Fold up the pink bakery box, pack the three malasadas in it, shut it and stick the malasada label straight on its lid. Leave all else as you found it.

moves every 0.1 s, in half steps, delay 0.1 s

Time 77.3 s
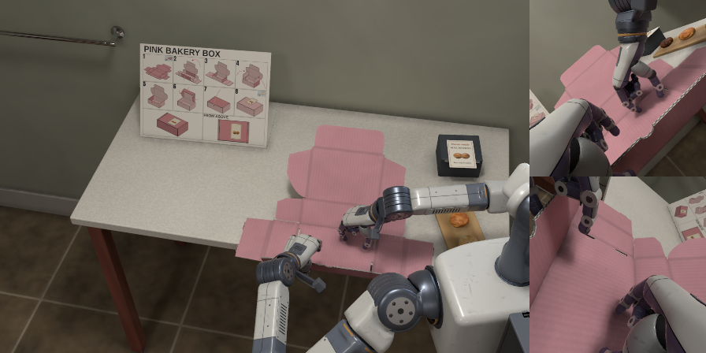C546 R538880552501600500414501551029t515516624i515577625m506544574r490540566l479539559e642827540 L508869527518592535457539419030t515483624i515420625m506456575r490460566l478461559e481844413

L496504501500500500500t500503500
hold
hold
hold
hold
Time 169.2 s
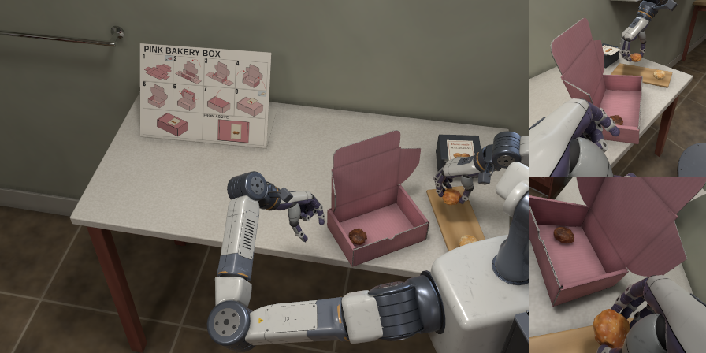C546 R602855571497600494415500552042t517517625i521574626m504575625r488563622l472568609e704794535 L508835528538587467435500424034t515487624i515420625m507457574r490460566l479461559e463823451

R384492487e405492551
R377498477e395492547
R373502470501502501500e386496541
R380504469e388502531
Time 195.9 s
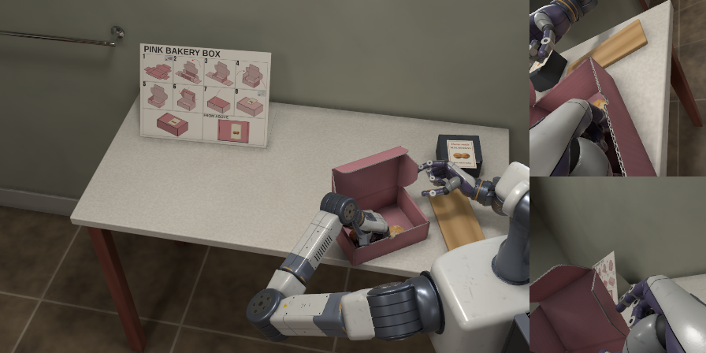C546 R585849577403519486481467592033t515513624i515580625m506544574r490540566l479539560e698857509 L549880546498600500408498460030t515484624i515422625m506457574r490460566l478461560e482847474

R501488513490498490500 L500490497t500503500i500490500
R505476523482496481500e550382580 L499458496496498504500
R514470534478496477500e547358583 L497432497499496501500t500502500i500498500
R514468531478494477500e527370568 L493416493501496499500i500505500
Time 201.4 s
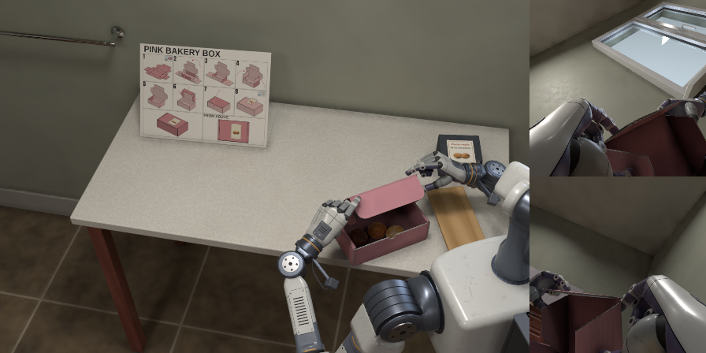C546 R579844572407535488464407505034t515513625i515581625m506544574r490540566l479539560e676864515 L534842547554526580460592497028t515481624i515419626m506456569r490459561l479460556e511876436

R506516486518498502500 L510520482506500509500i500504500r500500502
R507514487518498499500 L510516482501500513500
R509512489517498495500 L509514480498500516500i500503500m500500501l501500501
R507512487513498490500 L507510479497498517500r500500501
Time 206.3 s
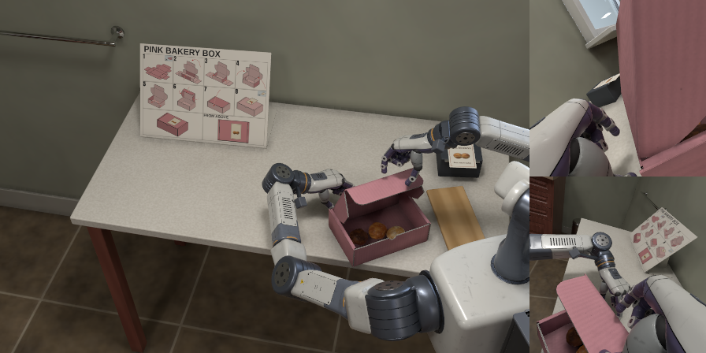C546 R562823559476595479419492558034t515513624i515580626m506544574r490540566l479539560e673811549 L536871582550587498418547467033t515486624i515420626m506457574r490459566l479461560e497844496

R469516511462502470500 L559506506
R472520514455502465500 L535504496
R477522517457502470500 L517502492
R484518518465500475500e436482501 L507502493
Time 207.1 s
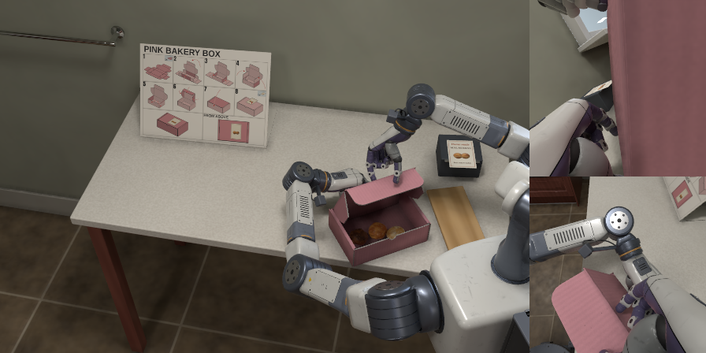C546 R556828562503581441425540552034t515513624i515580626m506544574r490540566l479539560e648804552 L548873582550586497418547469033t515486624i515420626m506457574r490459566l479461560e504847499

hold
R502512493507500502500
R506528480515500504500 L499502499
R512538472523500509500 L500500497
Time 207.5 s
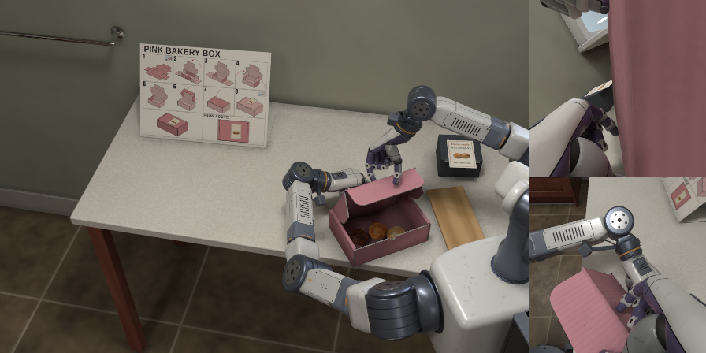C546 R556830561502583444424538553034t515513624i515580625m506544574r490540566l479539560e649805552 L548873582550586497418547469033t515486624i515420626m506457574r490459566l479461560e504847499

R513540470527500510500 L500500497
R513542468532500513500i500500501
R513542465539498515500t499501501i501500501
R513540465542498515500t499502501 L499500499
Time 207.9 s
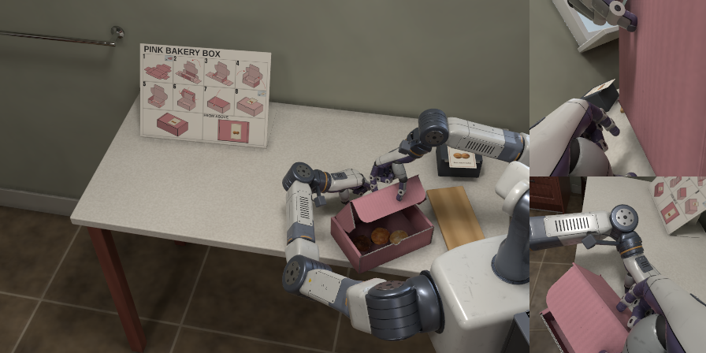C546 R558838556495593463422519559036t516511624i515582625m506544574r490540566l479539560e659810551 L548873582550586497418547469033t515486624i515420626m506457574r490459566l479461560e504847498

R510534470542500518500t498504500
R507526479538500516500t498505500i500499500
R504520487534500515500
R503518492535500513500t498505500
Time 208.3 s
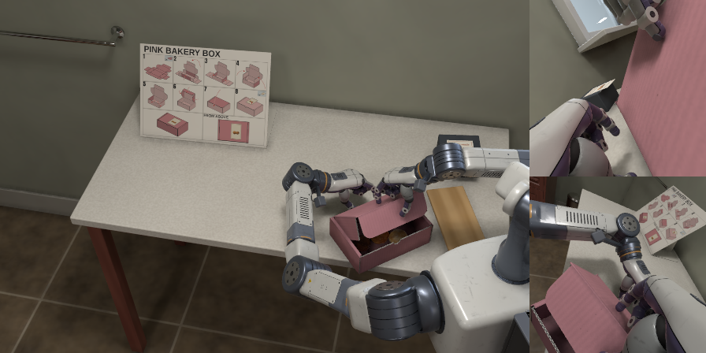C546 R560844551484598491421493561036t515511625i516581626m506544574r490540566l479539560e668815549 L548873581550586497418547469033t515486624i515420626m506457574r490459566l479461560e503847498

R502518493535500513500e521524490
R502516493538500516500t499503499e519528488
R503518494541500516500
R501518496544500516500
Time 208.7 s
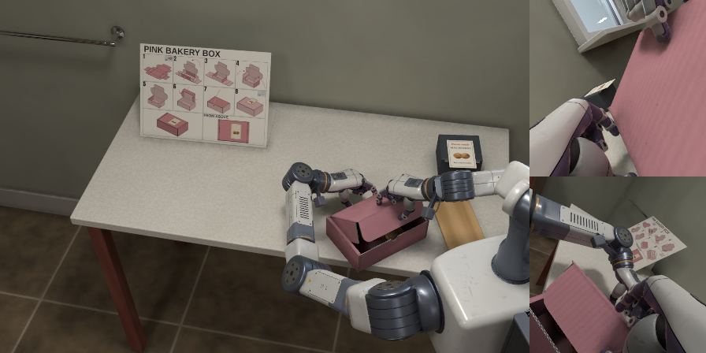C546 R560847551475595516423470556032t514515624i515580626m506544574r490540566l479539560e672820547 L548873581550586497418547469033t515486624i515420626m506457574r490459566l479461560e503847498

R500518500545500518500t500501500
R500518500544500519500
R501518501542500518500t501500500
R501518501537500512500e513544476
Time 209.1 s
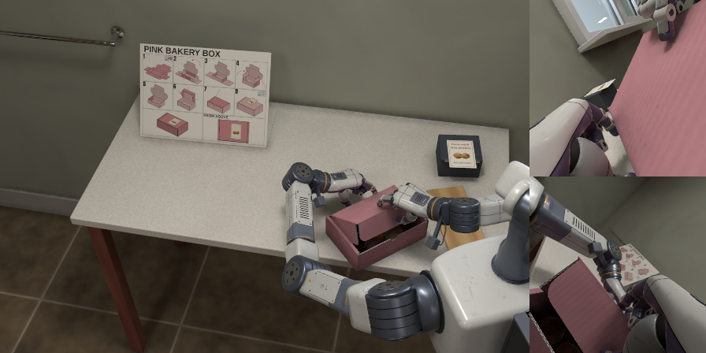C546 R560849551464582544428445543031t515515624i515580625m506544574r490540566l479539560e675831542 L548873581550586497418547469033t515486624i514420626m506457574r490459566l479461560e503847498

R501516501530498507500t500499500e510530482
R501516501524496505500e512520486
R501518501520494500500t499499501 Li501500499
R501514504513496499500t498499501m500500501
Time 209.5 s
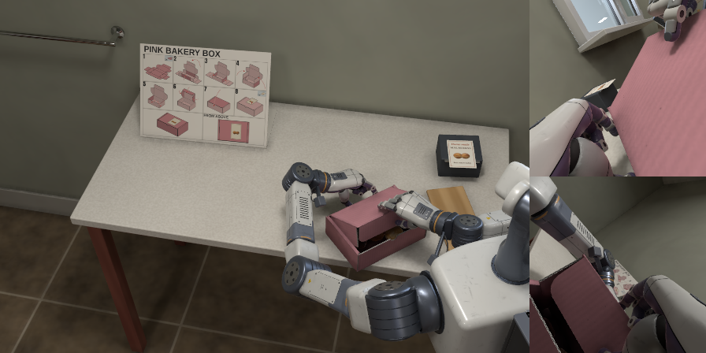C546 R560851550459570558430435529033t516514624i515580625m506544574r490540566l479539560e678837538 L548873581550586497418547469033t515486624i514420626m506457574r490459566l479461560e503847498

R501510504
Li502500500
Rt497500500
hold
R500508506501500499500
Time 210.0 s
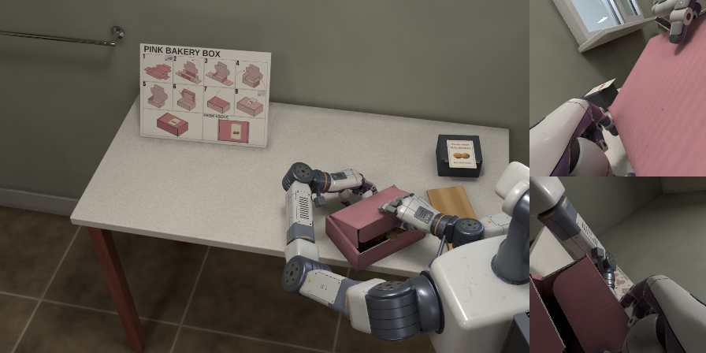C546 R561852550458568560430434526033t516513625i515580625m506544574r490540566l479539560e679838537 L548873582550586497418547468034t515487624i515419625m506457574r490459566l479461560e503847498

R501512504503498497500t497500499m500500502 Li501501501
R504514501503496494500
R504514501502494493500
R504512501496492487500t497501500
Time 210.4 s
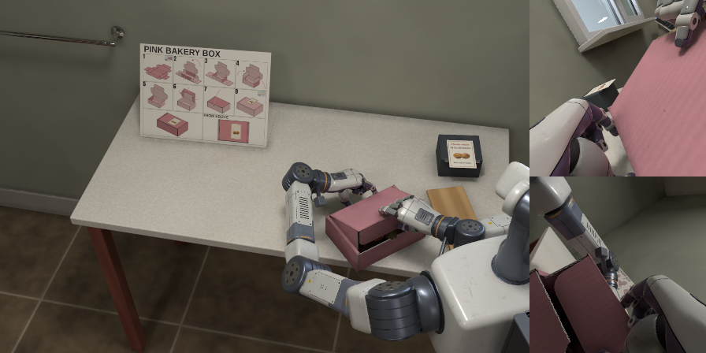C546 R561854549458568560427435523034t516512624i515580625m506544574r490540566l479539560e680838537 L548872582550586497418547468033t515487624i515420625m506457574r490459566l479461560e503847498

R506512503489490483500
R504510504481490477500t497502500
R504508504475488474500
R503506506465488470500
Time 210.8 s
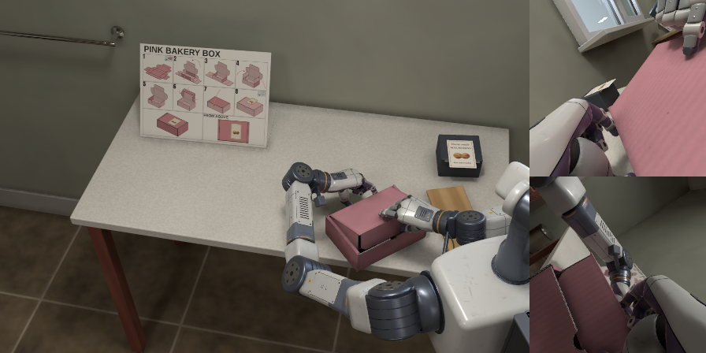C546 R562856548464578550419447524036t515512624i515582625m506543575r490540566l479539560e681832540 L548872582550586497418547468033t515487624i515420625m506457574r490459566l479461560e503847498

R503504506455488465500t497503500m500500499e481394538
R500502506452490463500i500497500 Li502500500
R500502506455492465500t499503500
R499506501462494470500 Li501500500
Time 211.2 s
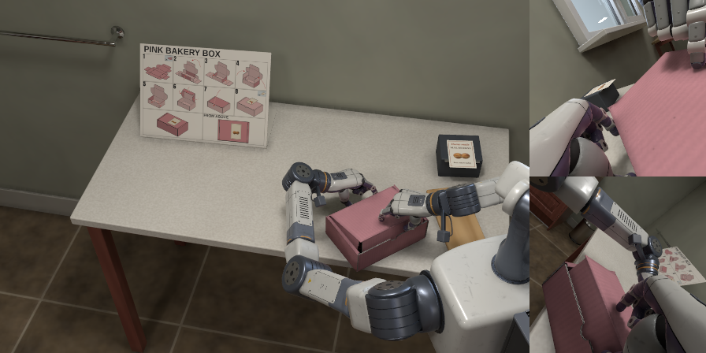C546 R563857548481596522407475528034t513514624i515581625m506543575r490540566l479539560e677813547 L548873582550586497418547468033t515487624i516420626m506457574r490459566l479461560e503847498

R499510501471498476500t500502500i500497500
R499514501479498478500t501501500
R500516500486498483500i501497500
R500514500492500489500t501500500i501497500 Li499500500
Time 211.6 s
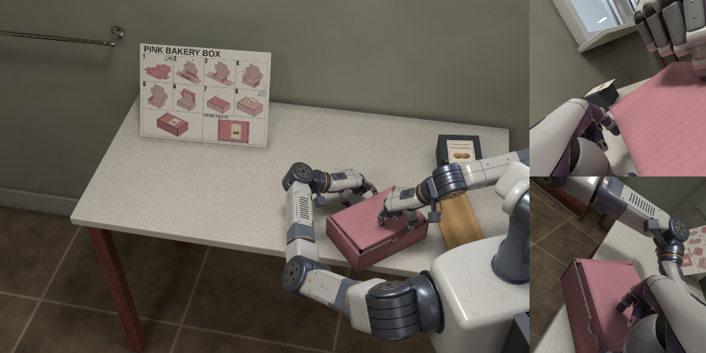C546 R564860547497600502404496529032t513515624i514581625m506543574r490540566l479539560e671803550 L548873581550586497418547469034t515487624i516420626m506457574r490459566l479461560e503847498

R499512499494500491500t501499500e484488504
R499510499497500494500t501498500e486490503 Le494496500
R500508500499500496500e493498501
R500504500
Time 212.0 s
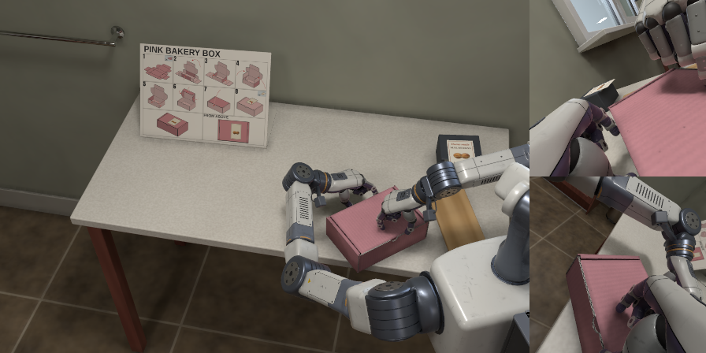C546 R564862547502600499404503529033t515514624i515580625m506543574r490540566l479539560e668801551 L548873581550586497418547469034t515487624i515420625m506457574r490459566l479461560e503848498

hold
hold
R500462500t500503500i500496500 L489492503
R500426500t500510500i500495500 L477486503
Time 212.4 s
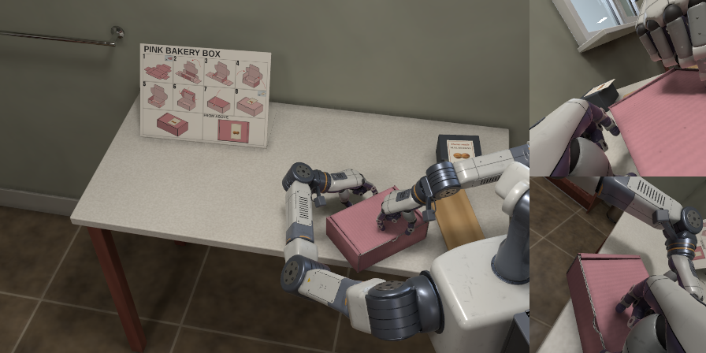C546 R564862547503600499404503529033t515513624i515579625m506543574r490540566l479539560e667801551 L548873581550586497418547469034t515487624i515420625m506457574r490459566l479461560e503847498

R504422504503504500500t500506500i500495500 L472482502
R511448509506512503500t500504500i500495500 L473482501
R531466523511530511500t500504500i500495500 L475480502
R550476540520550520500t501511498i501490498m500500499r500500499l500500499 L476478501499500501500
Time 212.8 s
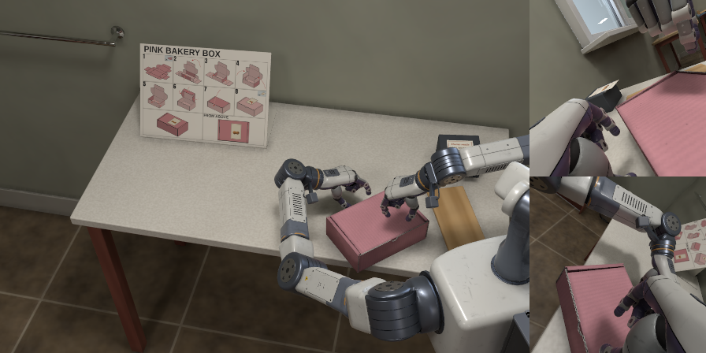C546 R565848548501600501406501535022t515520625i515572625m506543574r490540566l479539560e669794550 L542869582551586497418547469034t515487624i515420625m506457574r490459566l479461560e501844499

R571484553529570527500t500503500i500498500m500501500r499500500l501500500 L477474500497498503500
R581486561536582532500t501512497i501487497m500500499r500500499l500500499 L477468494496496507500
R590488569542586537500t500496501i499503501m500500501r500500501l500500501e548552481 L475464488493494510500
R592492572545582537500e534552484 L476462484490492515500
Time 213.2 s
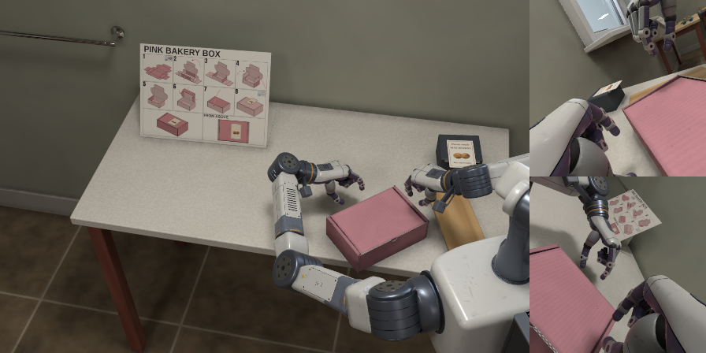C546 R580844561488596526438472573007t516531623i516562624m506544574r490540565l479539559e682799547 L537863581548588496417544466034t515487624i515420625m506457574r490459566l479461560e498842499

R592498572545572532500e524552485 L478460480487490518500
R588504568546558525500e521548485 L479458476486490520500
R585520562548544518500e526548481 L479458473484490521500
R585542556549532511500e531550475 L478462471486492522500
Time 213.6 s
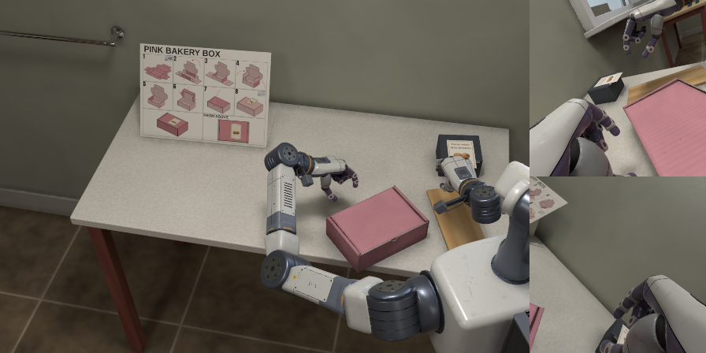C546 R599843576488578561485438577018t515524625i515569625m506544575r490540567l479539560e689809543 L532855577536593491415529457034t515487624i515420625m506457574r490459566l479461560e491838496

R584570552551526504500e524560473 L478468469484496521500
R579588549548522501500e509562477 L475474466484498521500
R557584547537516501500e497550486 L477476459481498524500
R536564546523508500500e490534493 L475478452480500525500
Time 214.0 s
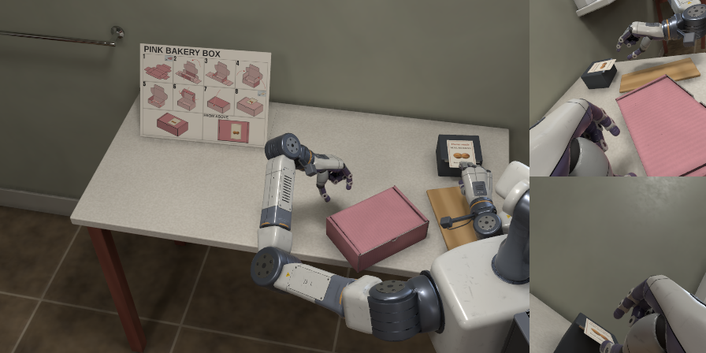C546 R616856588499553585499415553018t515523625i515569625m506544575r490540567l479539560e694820538 L526848569521596481413510452034t515487624i515420625m506457574r490459566l479461560e486832494

R519542546510504499500 L475478443478502527500
R508526540 L477482445478502524500
R502512525500502500500 L485488464487500515500
L495496486494500506500
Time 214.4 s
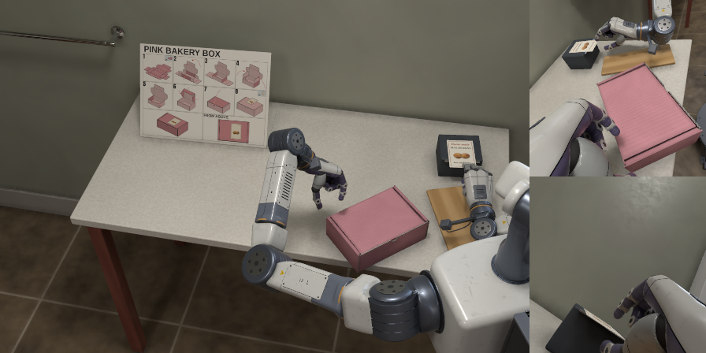C546 R620864597501547588501412547018t515523625i515569625m506544575r490540567l479539560e693825537 L521844558504595468413487452034t515487624i515420625m506457574r490459566l479461560e481827491

hold
hold
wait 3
L500498500
hold
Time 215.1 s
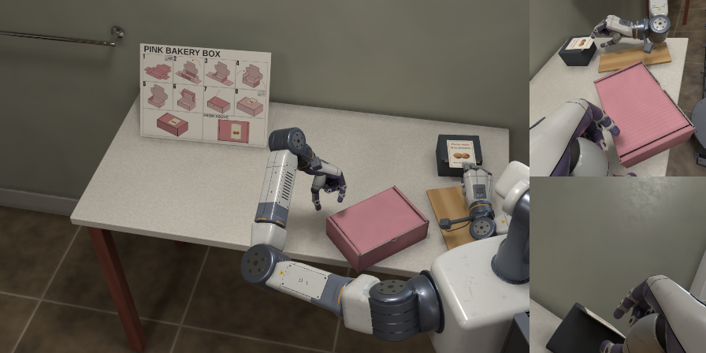C546 R620864597501547588501412547018t515523625i515569625m506544575r490540567l479539560e692825537 L520844557503594467413486452034t515487624i515420625m506457574r490459566l479461560e480826491

hold
hold
R503500511
R503498523
R504498530
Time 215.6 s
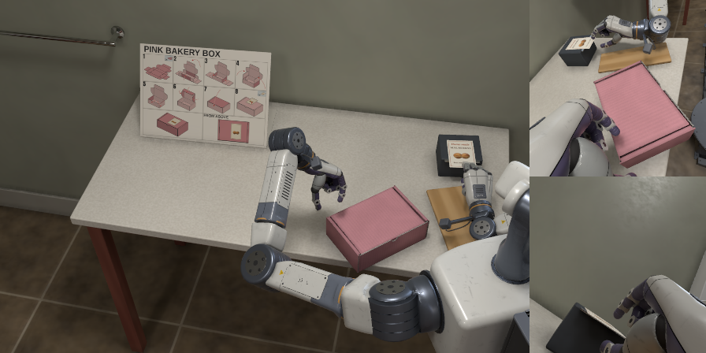C546 R620864598501547588501412547018t515523625i515569625m506544575r490540567l479539560e692825537 L520844557503594467413486452034t515487624i515420625m506457574r490459566l479461560e480826491

R502500531
R502500534e497490506
R502500534e493490507
R503500523
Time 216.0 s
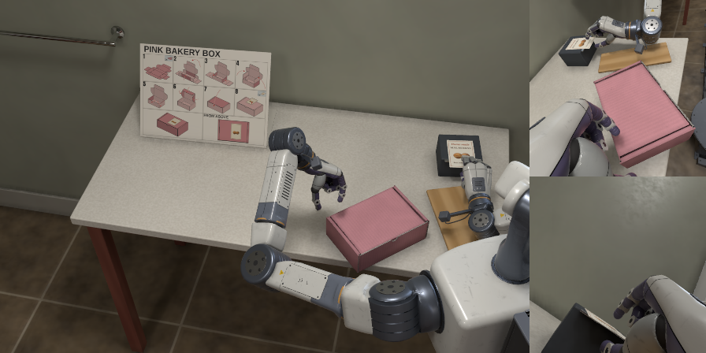C546 R620864605501547588501412547018t515523625i515569625m506544575r490540567l479539560e692824538 L521844557503594467413486452034t515487624i515420625m506457574r490459566l479461560e480826491

hold
R500500500
hold
Rt500507500i500495500
hold
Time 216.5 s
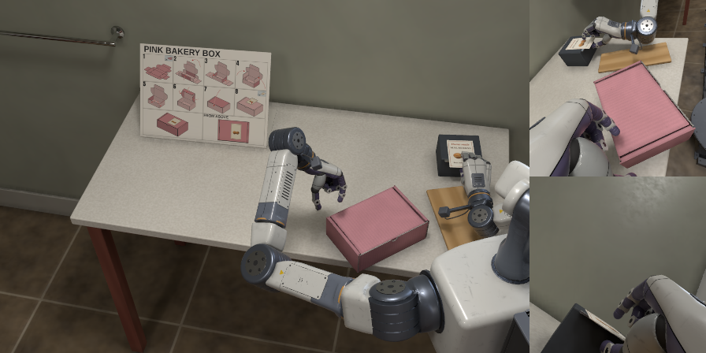C546 R621864608501547588501412547018t515523625i515569625m506544575r490540567l479539560e691823539 L521844557503594467413486452034t515487624i515420625m506457574r490459566l479461560e480826491

Rt500506500i500494500
Rt500505500i501494500
Rt500505500i501494500
Rt500505500i501494500
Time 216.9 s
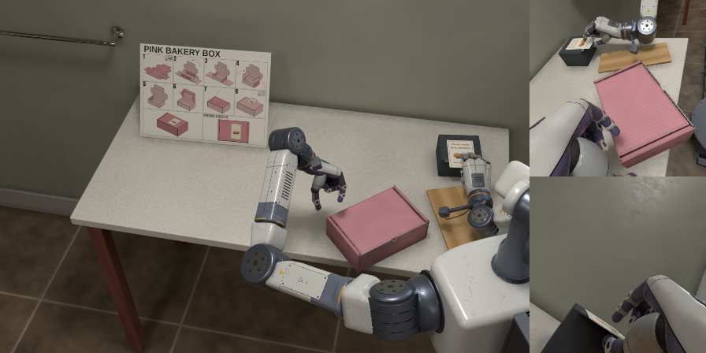C546 R621864608501547588501412547007t515531625i515563626m506544575r490540567l479539560e691823539 L520844557503594467413486452034t515487624i515420625m506457574r490459566l479461560e480826491

Rt499505500i500494500
Rt499505500i500494500
Rt500505500i501494500
Rt500506500
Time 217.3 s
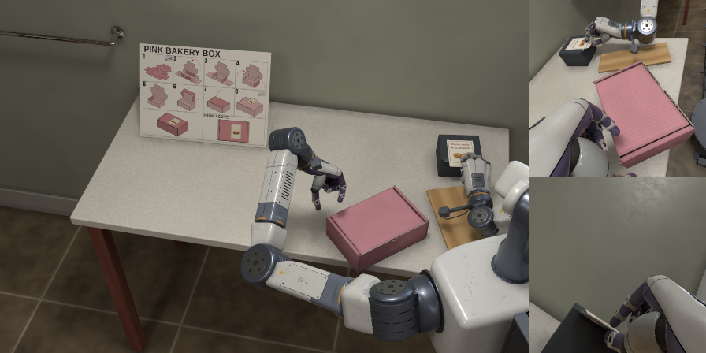C546 R621864608501547588501412547000t515537625i516555626m506544575r490540567l479539560e691823539 L520844557503594467413486452034t515487624i515420625m506457574r490459566l479461560e480826491

Rt501504498i501495498m500500499r500500499l500500499
Rt501507497i501491497m500500497r500500497l500500498
Rt501510495i502487494l501500497
Rt501510496i502488495m500500497r500500497
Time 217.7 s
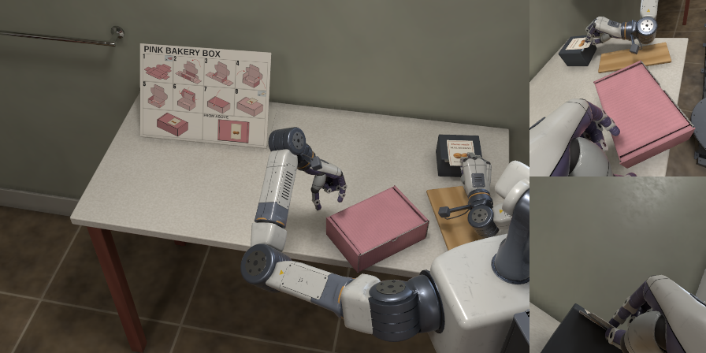C546 R621864608501547588501412547000t515540624i517553626m506544573r490540565l478539559e691823539 L520844557503594467413486452034t515487624i515420625m506457574r490459566l479461560e480826491

Rm500500497r500500497l501501497
R499500499m500500497r500500497
R499496499m500500497r500500497l500500498
R499490496m500500497r500500497l500500498
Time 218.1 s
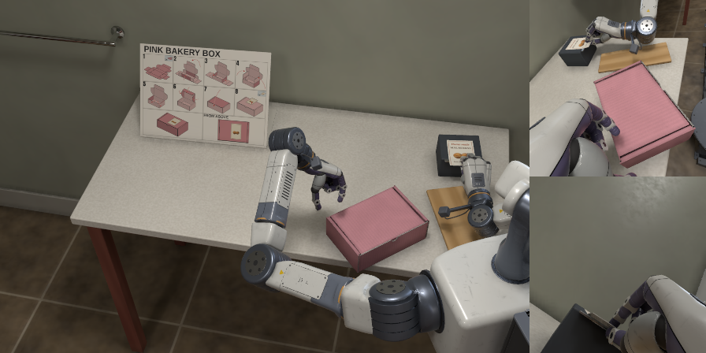C546 R621864608502547588501412547000t515541624i517553625m506544569r490540561l479540555e691823539 L521844557503594467413486452034t515487624i515420625m506457574r490459566l479461560e480826491

R499482496
R499474493m500500497r500501497l500501498
R499460490
R496448487m500500497l500501498e511474503
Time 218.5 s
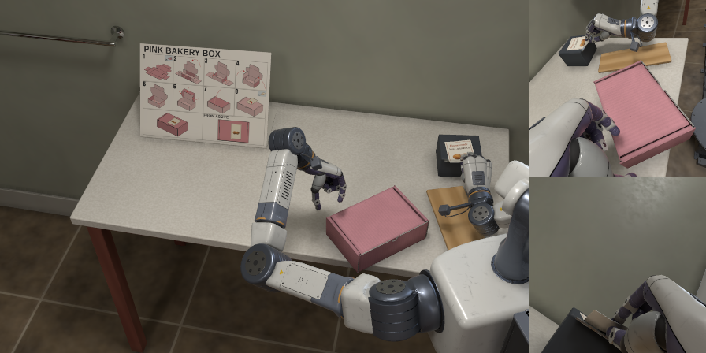C546 R621861607501547588501412547000t515542623i517552625m506544566r490540558l479540553e692822538 L520844557503594467413486452034t515487624i515420625m506457574r490459566l479461560e480826491

R490440481e510470504
R486440474m500501498r499501499l500501499e508476503 L500500500
R481450466500498500500e504486501
R477468459501494501500e497492503
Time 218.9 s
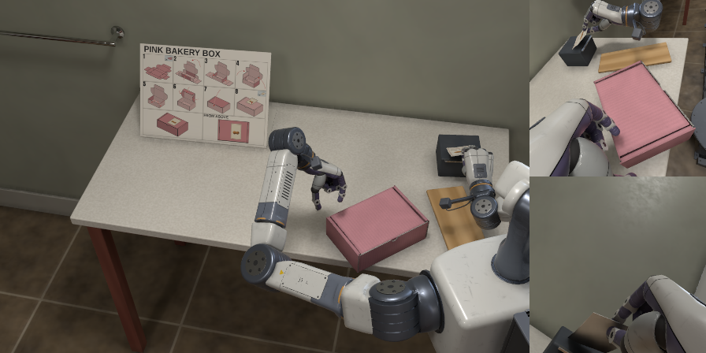C546 R619849603501547588501412547000t515542623i517552625m506544563r490541557l478541551e694817539 L520844557503594467413486452034t515487624i515420625m506457574r490459566l479461560e480826491

R463480444503486506500r500502499e497498503
R447484431504476507500e494504503
R430488417504466510500e491510503
R419490408507458513500e486510505
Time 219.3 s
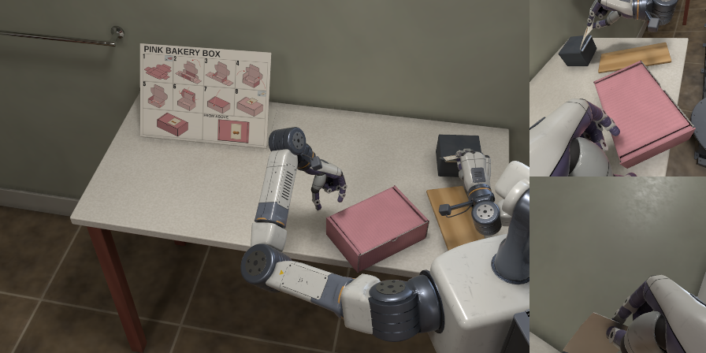C546 R611844592491546588499411546000t515542623i517552625m506545563r490543556l478542551e694816539 L521844557503594467413486452034t515487624i515420625m506457574r490459566l479461560e480826491

R414492405505456514500e476516507
R411496408505458514500e466522511
R409498415505464511500e455524516
R413498425506470509500e442524518
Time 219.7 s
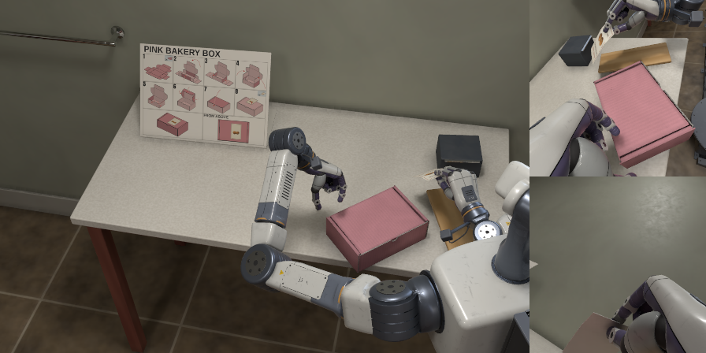C546 R592841573462540583495409541000t515542623i517552625m506545563r490543556l478542551e689820541 L521844557503594467413486452034t515487624i515420625m506457574r490459566l479461560e480826491

R423500441503482506500e435526516 L500500500
R433504457e431530512
R438510465e429532508
R442518469e431532503
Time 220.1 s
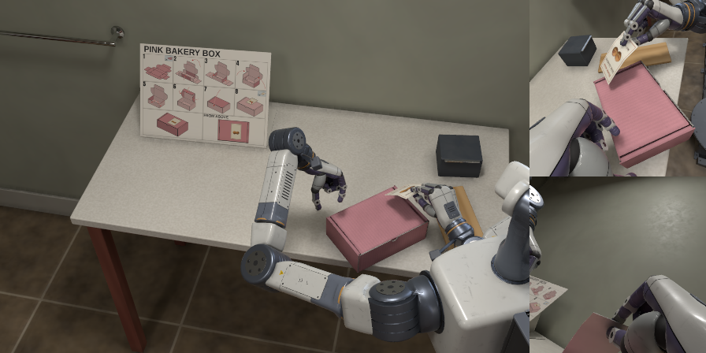C546 R575841559449536578493408538000t515542623i517552625m506545563r490543556l478542551e675825544 L521844557503594467413486452034t515487624i515420625m506457574r490459566l479461560e480826491

R445524475e436530501
R451524481e448526498
R469514491
R489506497
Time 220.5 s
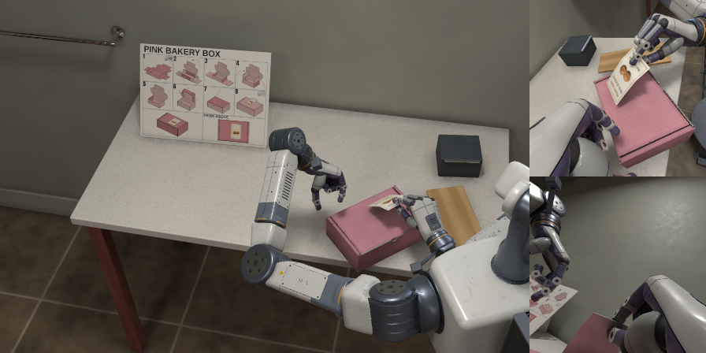C546 R564846554449536578493408538000t515542623i517552625m506545563r490543556l478542551e662832544 L521844557503594467413486452034t515487624i515420625m506457574r490459566l479461560e480826491

hold
hold
R497506503500496500500t502508498i502488496 L511502503
R491512506 L524504505
